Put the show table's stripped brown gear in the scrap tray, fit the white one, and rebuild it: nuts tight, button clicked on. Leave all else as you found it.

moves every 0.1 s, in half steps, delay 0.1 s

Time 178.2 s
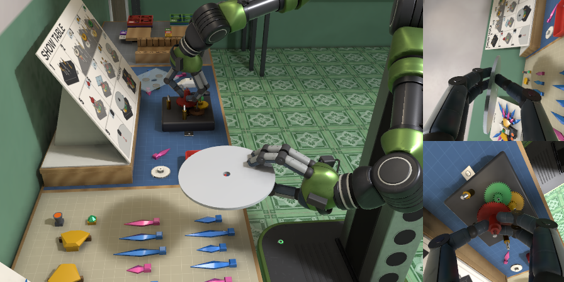C534 R484646513500600500591500458009t500486629i512513630m488512630e574563542 L521617400409483536484598507000t500509644i512493646m488494646e598563448

R502466500
R502450500
R504442501m500496498
R504440501i500495497
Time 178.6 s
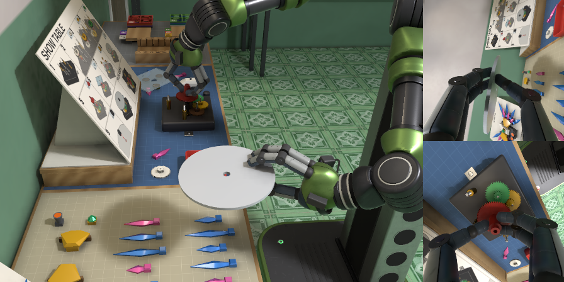C534 R484641513500600500591500458009t500487629i512513630m488512630e575563542 L521617400409483537484598507000t500509644i512493646m488494646e598563448

R504440499t500505497
R509442488
R517446469t500503499i500496498m500497499
R533462438
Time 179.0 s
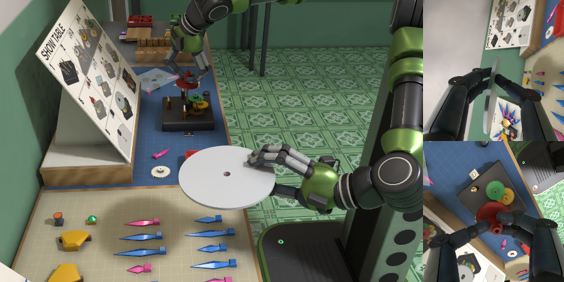C534 R485631512500600500591500458008t500487628i512513630m488512630e578564543 L522617400409483536484598507000t500509644i512493646m488494646e598563448

R547480410m500497498
R556492390
R559500384
R558518390t500504498i500495497
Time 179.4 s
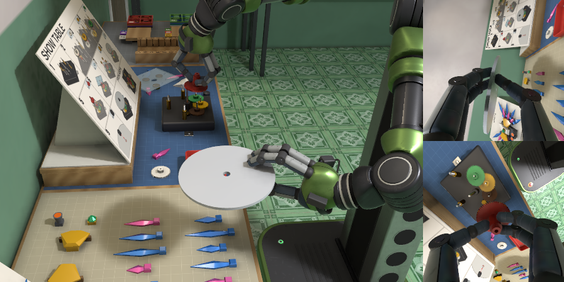C534 R492628497500600501591501458009t500487629i512513630m488512630e577564542 L521617400409483536484598507000t500509644i512493646m488494646e598563448

R551544403t500505498m500496498
R539578429i500494497
R525602454
R515610479
